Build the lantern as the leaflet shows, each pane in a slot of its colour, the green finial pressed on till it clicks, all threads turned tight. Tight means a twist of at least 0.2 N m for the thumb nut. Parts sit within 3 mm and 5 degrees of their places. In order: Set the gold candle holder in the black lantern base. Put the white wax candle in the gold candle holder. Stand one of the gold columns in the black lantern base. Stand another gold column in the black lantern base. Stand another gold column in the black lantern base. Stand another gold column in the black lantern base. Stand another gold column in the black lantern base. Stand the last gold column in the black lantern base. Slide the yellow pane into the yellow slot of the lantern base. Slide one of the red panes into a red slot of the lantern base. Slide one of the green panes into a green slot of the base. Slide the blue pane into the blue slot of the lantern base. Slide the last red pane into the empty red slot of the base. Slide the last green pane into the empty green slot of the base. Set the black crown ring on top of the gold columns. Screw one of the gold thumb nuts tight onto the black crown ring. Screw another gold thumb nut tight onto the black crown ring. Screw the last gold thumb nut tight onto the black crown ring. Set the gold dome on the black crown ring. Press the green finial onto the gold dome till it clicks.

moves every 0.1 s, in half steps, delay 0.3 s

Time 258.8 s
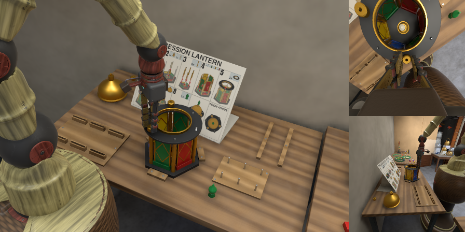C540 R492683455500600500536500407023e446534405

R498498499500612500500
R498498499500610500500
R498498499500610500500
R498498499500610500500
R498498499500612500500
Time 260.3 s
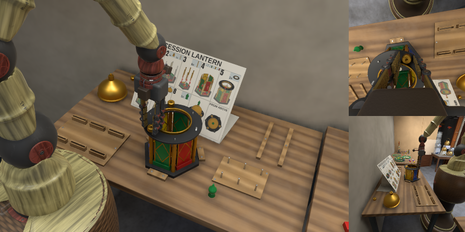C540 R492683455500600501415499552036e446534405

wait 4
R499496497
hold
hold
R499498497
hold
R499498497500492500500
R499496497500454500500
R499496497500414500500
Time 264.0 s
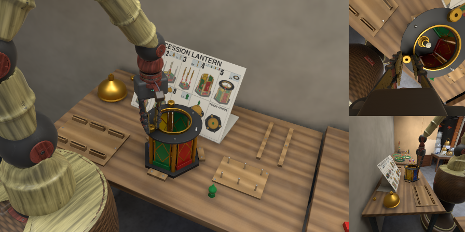C540 R492682455501600500592499538024e445534405

R497498497500590500500
R497498497500608500500
R497498497500610500500
R497498497502610501500
R497498497500610500500
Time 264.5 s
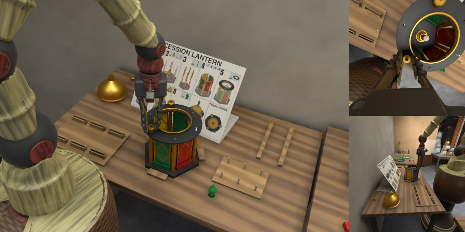C540 R492682455501600499600499497023e446534405

R497498497500610500500
R497498497500606500500
R497498497500584500500
R497498497500564500500
R497496497500554500500
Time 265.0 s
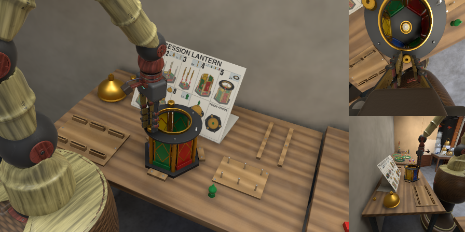C540 R492682455500600499550499413023e446534405

R497496497500552500500
R497496497500550500500
R497496497500550500500
R497496497500552500500
R497498497500552500500
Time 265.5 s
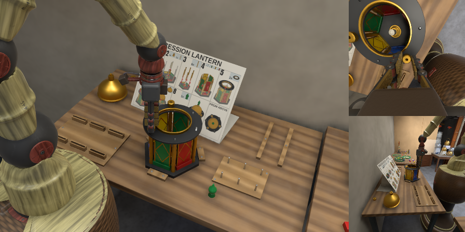C540 R492683455500600500495500400023e446534405

R497498497500552500500
R497496497500552500500
R499496497500552500500
R499496497500550500500
R499498497500550500500
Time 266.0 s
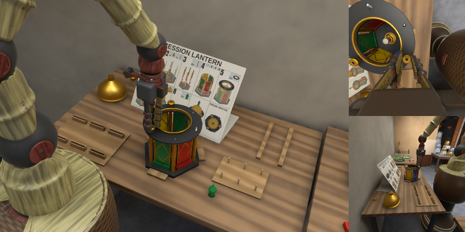C540 R492683455500600500451500413023e446534405

R499498497500550500500
R499498497500538500500
R499498497500524500500
R501498498500496500500
hold
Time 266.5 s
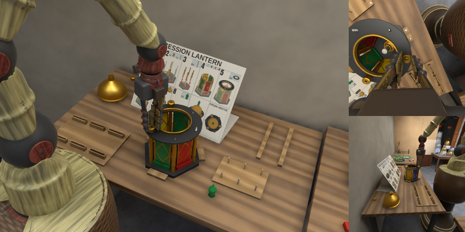C540 R492683455500600500418500443023e446534405

hold
hold
hold
R500498496500520500500
R500498496500538500500
R500498496500530500500
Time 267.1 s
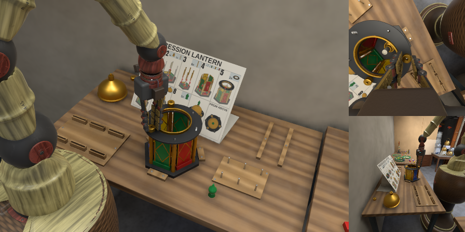C540 R492683455500600500417500444022e446534405

R500498496
hold
hold
R500498496500502500517
hold
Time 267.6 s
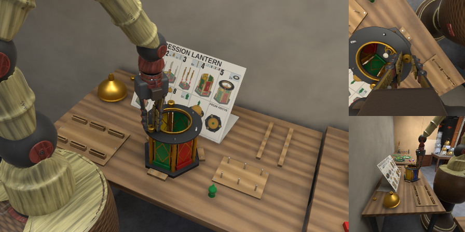C540 R492683456499600500409500459023e446534405

hold
hold
R501496498
hold
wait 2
R498474504
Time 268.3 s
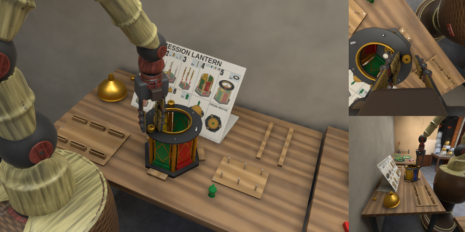C540 R492683455499600500408500460039e446534405

R496456518500494500506
R488464556500480500500
R479488594500466500500
R478500615500456500500
R475504616500450500500
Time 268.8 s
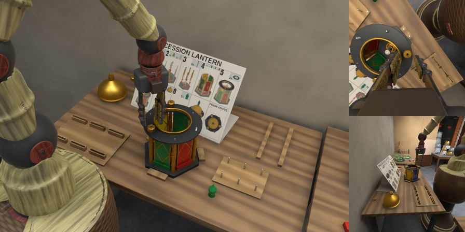C540 R492677459500600500410500456040e444533403

R473504615502444501500
R472502613502438501500
R474500614502432501500
R476502614504430502500
R476504614504428502500
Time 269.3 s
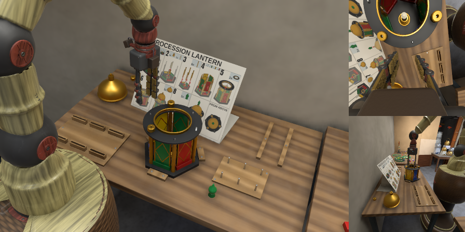C540 R485678490500600499438499421046e447538420

R476504614502426501500
R476502614502424501500
R476502614504424502500
R476504614504426502500
R478504615502428501500
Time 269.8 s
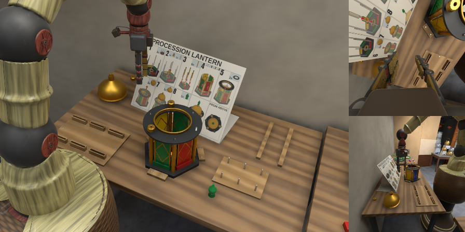C540 R479679519501600499494499400046e448547441

R476504614502430501500
R476502614504432502500
R476504614504436502500
R477508613504440500500
R478524606504448500500
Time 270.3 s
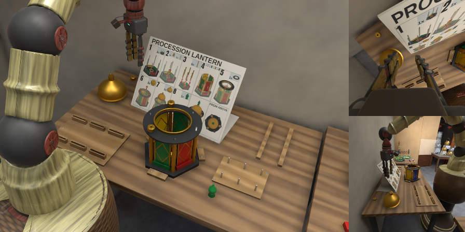C540 R472680554500600499564499423046e448561462

R480542596502454501500
R487572567502464501500
R493598534504476500500
R498610510504486500500
R500608500
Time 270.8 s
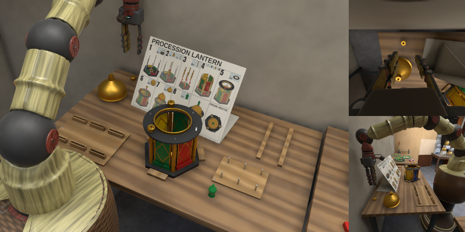C540 R466688583500600499593500464046e446586482

R502590496
R500564496
R502530496
R501508494
hold
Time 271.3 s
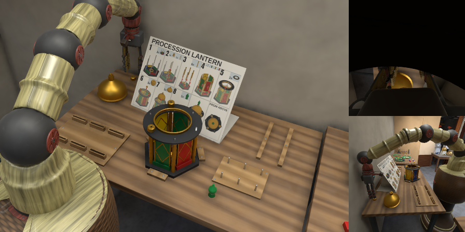C540 R465715587500600500596500472046e446606489

hold
hold
hold
R499508497500502500500
R497520497
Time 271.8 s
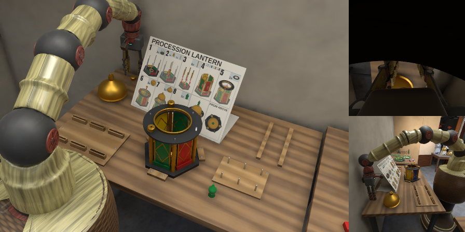C540 R465718587500600501596500472046e447608490

R496524494
R498518495
R498508495
hold
hold
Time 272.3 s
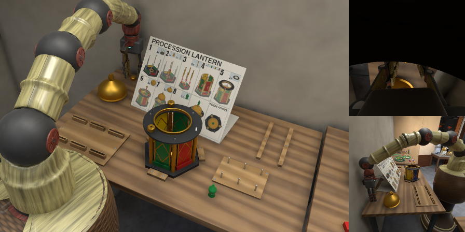C540 R465722587500600500596500471046e446611490

R500496496500500500469
hold
hold
hold
hold
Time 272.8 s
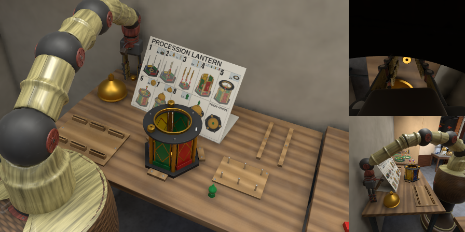C540 R464724586500600500596500471046e446612491

hold
hold
hold
hold
hold
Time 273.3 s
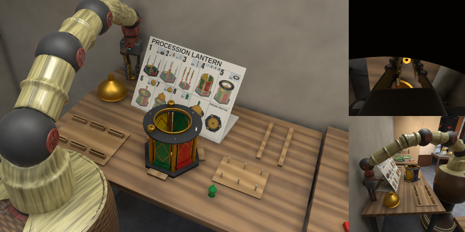C540 R464724586500600500596500471024e446612491

hold
hold
hold
hold
hold
